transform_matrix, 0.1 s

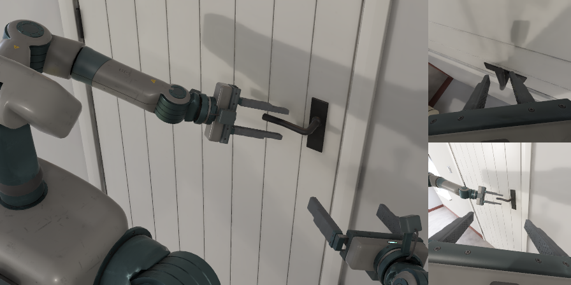R 469 -340 1134, 66 70 -28, 64 -71 -29, 128. L 747 -55 1016, 61 -73 -32, 50 4 86, 50. Camera -375 -600 2026, 64 41 -65, 54 -84 0
right matrix: 0.398 0.638 0.660 0.469 -0.014 -0.715 0.699 -0.340 0.917 -0.287 -0.275 1.134; gripper: 0.128
left matrix: 0.614 0.502 0.609 0.747 0.685 0.044 -0.727 -0.055 -0.392 0.864 -0.317 1.016; gripper: 0.050

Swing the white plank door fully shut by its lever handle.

right matrix: 0.397 0.637 0.660 0.468 -0.014 -0.715 0.699 -0.340 0.918 -0.286 -0.275 1.134
left matrix: 0.614 0.503 0.609 0.717 0.686 0.043 -0.727 -0.030 -0.392 0.863 -0.318 1.025; gripper: 0.090
